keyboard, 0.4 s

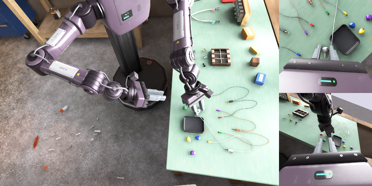R -2 639 349, 89 45 9, 23 -29 -93, 20. L 165 767 328, 24 90 -37, -83 0 -55, 28. Camera 783, -13 86 50, 99 15 0

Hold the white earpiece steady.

L> x14
